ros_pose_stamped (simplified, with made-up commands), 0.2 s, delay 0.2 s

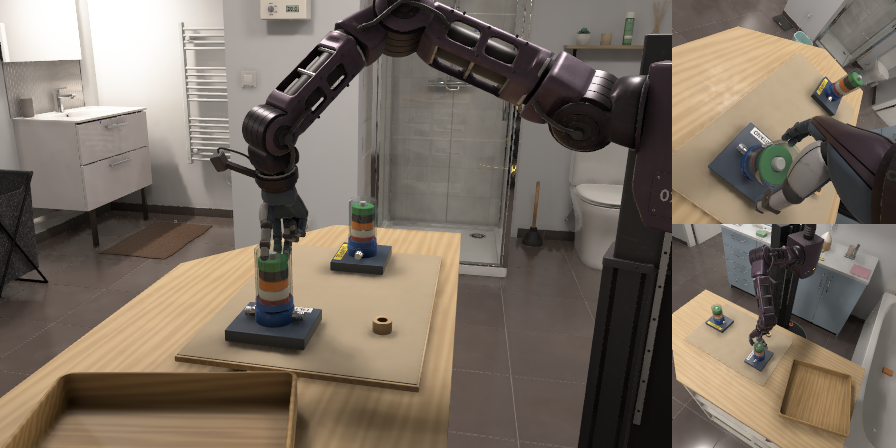R 332 -553 966, 32 13 -94, -88 -33 -34, 73, tips 12 -3 104, 19 82 105, 6 82 105, -8 34 55, -18 32 50. Base. Camera 1010 12 1282, -80 -53 -29, -55 83 0
pose: {position: {x: 0.3322, y: -0.5533, z: 0.9659}, orientation: {x: -0.810, y: 0.560, z: -0.097, w: 0.144}}
gripper: {position: 0.0732}
thumb: {thumb_x: 0.0124, thumb_y: -0.0034, thumb_z: 0.1043}
index: {index_x: 0.0194, index_y: 0.0824, index_z: 0.1051}
middle: {middle_x: 0.0056, middle_y: 0.0824, middle_z: 0.1050}
ring: {ring_x: -0.0080, ring_y: 0.0341, ring_z: 0.0553}
little: {little_x: -0.0175, little_y: 0.0324, little_z: 0.0497}
base: {forward: 0.0000, left: 0.0000, turn_left: 0.000}

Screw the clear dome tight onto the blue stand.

pose: {position: {x: 0.3332, y: -0.5532, z: 0.9658}, orientation: {x: -0.972, y: 0.154, z: -0.024, w: 0.173}}
thumb: {thumb_x: 0.0127, thumb_y: -0.0039, thumb_z: 0.1043}
index: {index_x: 0.0194, index_y: 0.0823, index_z: 0.1051}
middle: {middle_x: 0.0056, middle_y: 0.0826, middle_z: 0.1049}
ring: {ring_x: -0.0080, ring_y: 0.0337, ring_z: 0.0556}
little: {little_x: -0.0173, little_y: 0.0324, little_z: 0.0498}
base: {forward: 0.0001, left: -0.0001, turn_left: 0.000}
